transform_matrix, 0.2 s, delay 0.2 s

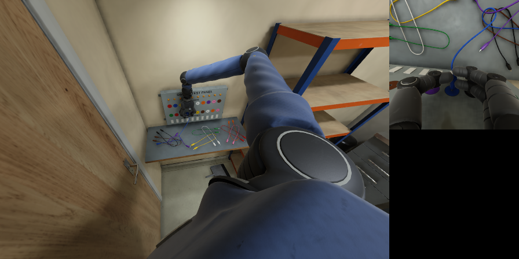R 782 -630 157, 6 -2 -100, 53 85 1, 0, tips 0 -13 160, 15 5 159, -15 12 162. Base. Head -44 46. Camera 114 -65 912, 49 -48 -73, -70 -72 0
matrix: -0.849 0.525 0.055 0.782 0.525 0.851 -0.023 -0.630 -0.059 0.009 -0.998 0.157; gripper: 0.000; thumb: 0.000 -0.013 0.160; index: 0.015 0.005 0.159; middle: -0.015 0.012 0.162
base: 0.000 0.000 0.000
head: -0.772 0.809

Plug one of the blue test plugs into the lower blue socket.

matrix: -0.848 0.527 0.056 0.790 0.527 0.850 -0.023 -0.636 -0.060 0.010 -0.998 0.158; thumb: 0.000 0.009 0.144; index: 0.015 -0.009 0.149; middle: -0.015 -0.009 0.150
